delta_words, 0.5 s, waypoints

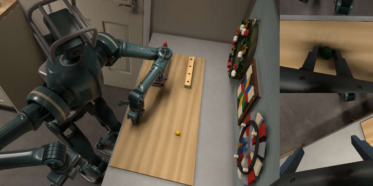R -257 881 300, 0 100 0, 47 0 88, 110. L -17 1092 692, -1 100 0, 44 0 90, 37. Base. Camera 1121, 0 78 63, 100 0 0

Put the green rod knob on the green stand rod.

R right 0 L up 2 close 37
